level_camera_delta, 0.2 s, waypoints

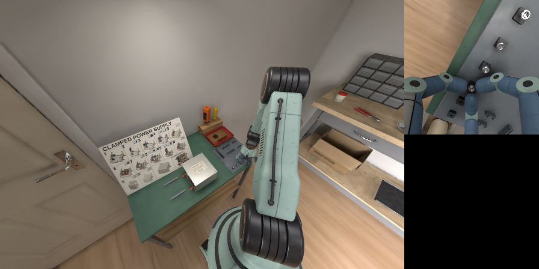R 277 756 479, 0 100 -1, -56 1 83, 14, tips 0 -15 132, 13 7 132, -13 7 132. Base. Camera 769, 0 73 68, 100 0 0

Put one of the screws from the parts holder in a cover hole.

R500501500500501500491t500505500i496498500m504498500 B500500500
